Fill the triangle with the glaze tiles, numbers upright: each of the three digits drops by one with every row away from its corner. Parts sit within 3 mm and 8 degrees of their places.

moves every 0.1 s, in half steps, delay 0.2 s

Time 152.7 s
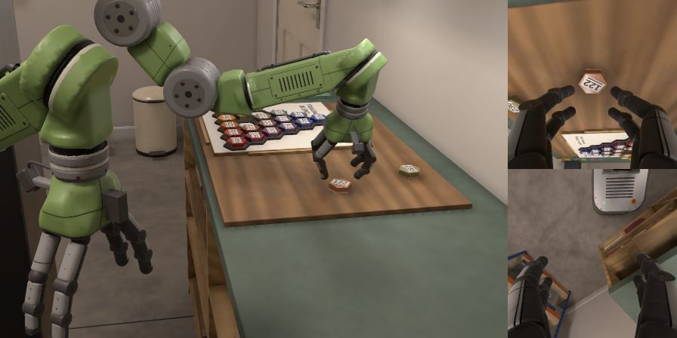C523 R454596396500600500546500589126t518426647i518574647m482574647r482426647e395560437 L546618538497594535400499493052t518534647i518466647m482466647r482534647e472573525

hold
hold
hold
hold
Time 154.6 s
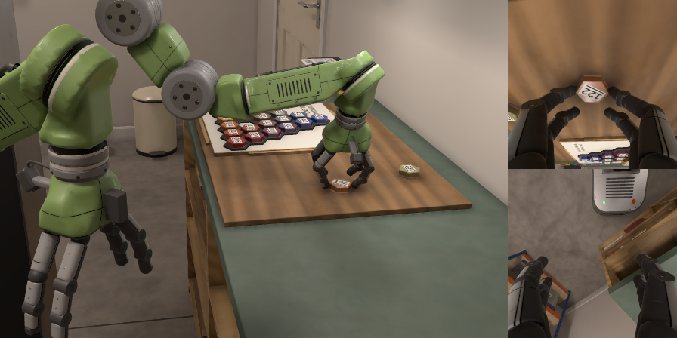C523 R454596396500600500546500589126t518426647i518574647m482574647r482426647e395560437 L546624539498594534400500493045t518530647i518469647m482473646r482527646e471574525

L496462509500502500500
L490458522500506500500
L478462549500514500500
L469468577500522500500
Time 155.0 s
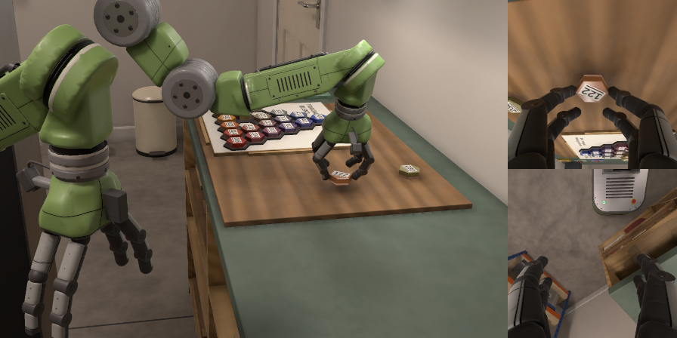C523 R454596396500600500546500589126t518426647i518574647m482574647r482426647e395560437 L546618540498594534400500495045t518530647i518469647m482475645r482525646e471573525

L461480599502526500500
L457492608502530500500
L453498610500532502500
L451500611500532502500
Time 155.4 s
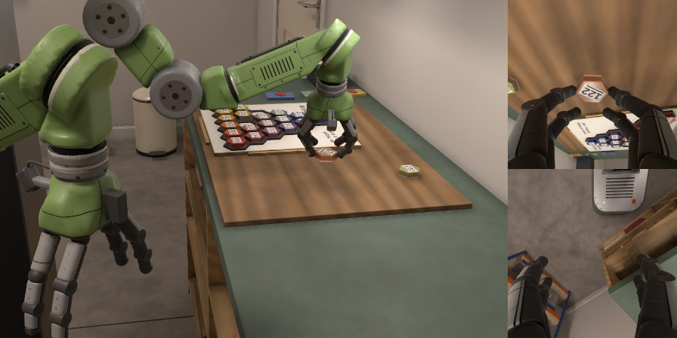C523 R454596396500600500546500589126t518426647i518574647m482574647r482426647e395560437 L539613557504594534401501511045t518530647i518469647m482475645r482525646e464575530

L449500609502530500500
L444498606502530500500
L442498604502532500500
L439498603502532500500
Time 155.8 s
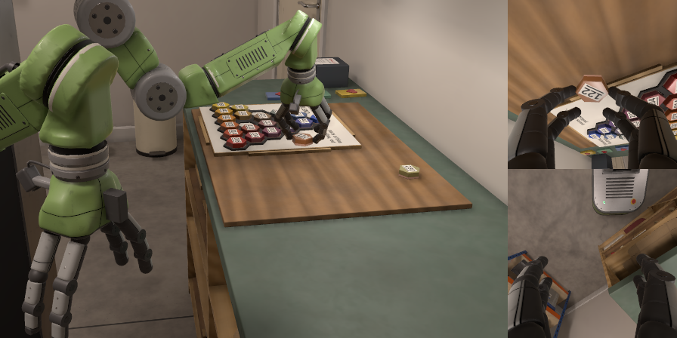C523 R454596396500600500546500589126t518426647i518574647m482574647r482426647e395560437 L529613581512594532406500534045t518530647i518469647m482475645r482525646e454578535

L437498601502532500500
L437498601502532500500
L435500599502532500500
L434500597502530502500
